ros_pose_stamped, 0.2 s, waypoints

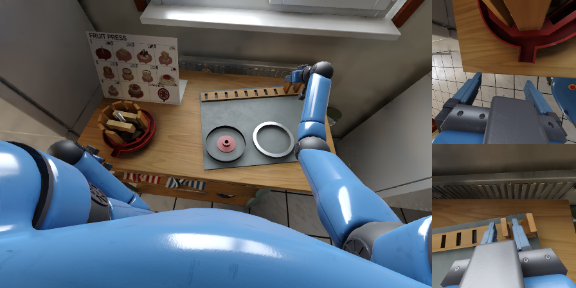R 820 -283 104, 68 15 -72, 22 -98 0, 36. L 287 511 68, 23 33 -92, -21 -90 -38, 94. Base. Camera 95 8 686, 47 6 -88, 12 -99 0
right_pose: {position: {x: 0.8201, y: -0.2825, z: 0.1042}, orientation: {x: -0.921, y: -0.101, z: -0.373, w: 0.040}}
right_gripper: {position: 0.0356}
left_pose: {position: {x: 0.2870, y: 0.5114, z: 0.0681}, orientation: {x: -0.970, y: 0.128, z: -0.094, w: 0.183}}
left_gripper: {position: 0.0940}
base: {forward: 0.0000, left: 0.0000, turn_left: 0.000}

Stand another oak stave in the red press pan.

right_pose: {position: {x: 0.8207, y: -0.2824, z: 0.1043}, orientation: {x: -0.921, y: -0.101, z: -0.374, w: 0.040}}
right_gripper: {position: 0.0000}
left_pose: {position: {x: 0.2869, y: 0.5115, z: 0.0681}, orientation: {x: -0.970, y: 0.128, z: -0.094, w: 0.183}}
base: {forward: 0.0000, left: -0.0002, turn_left: 0.000}
